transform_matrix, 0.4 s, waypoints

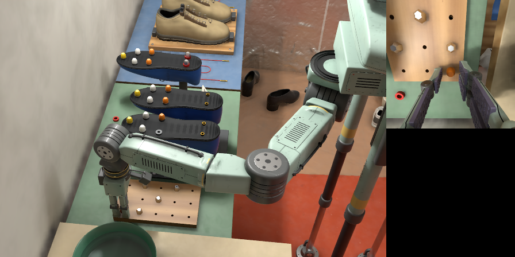R 749 261 799, 0 0 -100, -1 100 0, 30. Base. Camera 467 1027 1869, 9 -71 -70, -99 -12 0
matrix: -1.000 -0.011 0.003 0.749 -0.011 1.000 0.000 0.261 -0.003 0.000 -1.000 0.799; gripper: 0.030
base: 0.000 0.000 0.000

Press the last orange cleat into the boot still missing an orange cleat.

matrix: -1.000 -0.018 0.001 0.749 -0.018 1.000 0.001 0.260 -0.001 0.001 -1.000 0.797; gripper: 0.000
